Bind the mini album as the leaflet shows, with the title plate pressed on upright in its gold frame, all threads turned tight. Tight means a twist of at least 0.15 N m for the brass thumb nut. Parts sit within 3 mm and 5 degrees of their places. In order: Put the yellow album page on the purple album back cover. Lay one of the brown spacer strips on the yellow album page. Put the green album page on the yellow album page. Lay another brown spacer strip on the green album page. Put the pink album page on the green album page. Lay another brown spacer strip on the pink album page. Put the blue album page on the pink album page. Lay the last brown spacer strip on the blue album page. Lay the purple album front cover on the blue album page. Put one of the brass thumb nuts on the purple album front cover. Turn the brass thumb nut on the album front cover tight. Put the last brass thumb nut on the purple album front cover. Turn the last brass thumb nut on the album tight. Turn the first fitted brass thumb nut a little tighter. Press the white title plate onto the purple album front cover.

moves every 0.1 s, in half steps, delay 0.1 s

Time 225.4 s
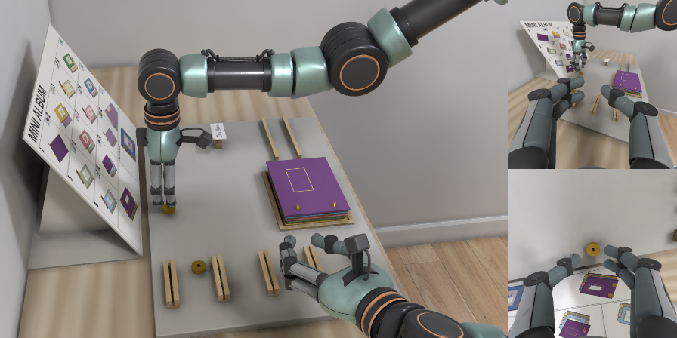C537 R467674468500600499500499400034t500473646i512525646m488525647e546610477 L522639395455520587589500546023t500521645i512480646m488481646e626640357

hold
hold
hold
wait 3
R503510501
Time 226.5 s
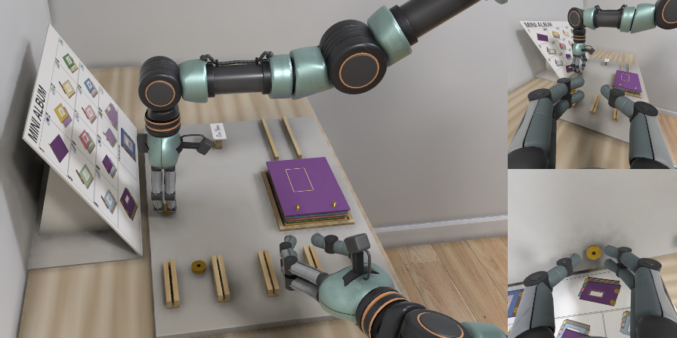C537 R467679468500600499500499400034t500473646i512525646m488525647e545609477 L522639395455520587589500546023t500521645i512480646m488481646e626640357

R503512501
R503504501
hold
R504500500
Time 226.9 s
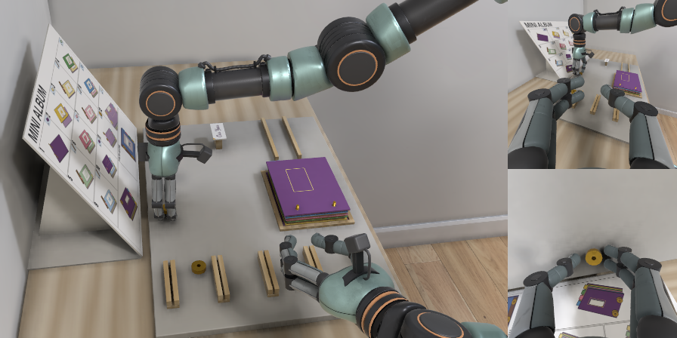C537 R467682468500600499500499400034t500474646i512525646m488525647e544608477 L522639395455520587589500546023t500521645i512480646m488481646e626640357

hold
Rt500504500i500496500m500496500
Rt500512500i500488500m500488500
Rm500488500
R504500498500500500500t500503499i500499500m500498500
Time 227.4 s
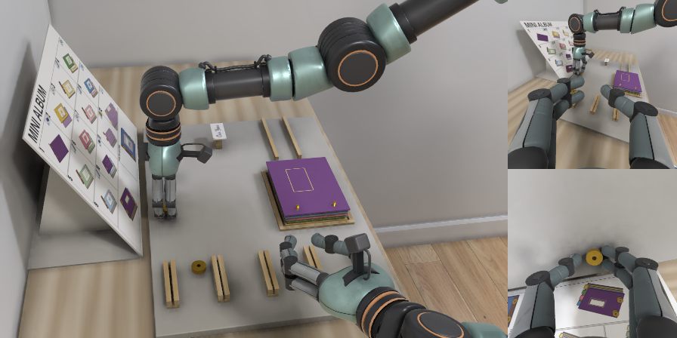C537 R467682468500600500500500400024t500478646i512519647m488519647e544608477 L522639395455520587589500546023t500521645i512480646m488481646e626640357

Rt500508497i500495498m500495498
Rt500511496i500493497m500493497
Rt500513496i500491497m500491497
Rt500510497
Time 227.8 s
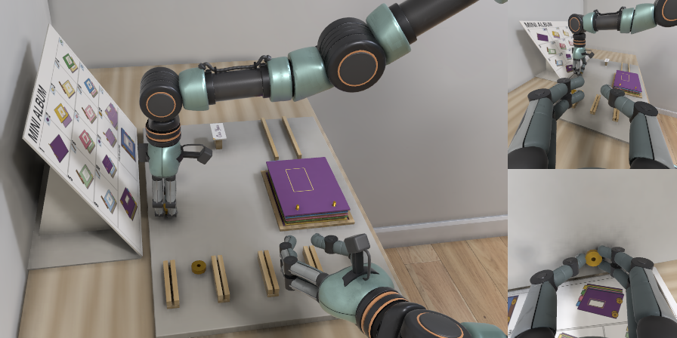C537 R467682468500600500500500400016t500483645i512516646m488516646e544608477 L522639395455520587589500546023t500521645i512480646m488481646e626640357

hold
hold
R503494501 L503494501
R503480501e497478499 L503480501e498482501
R503462501e497458499 L503464501e498464501
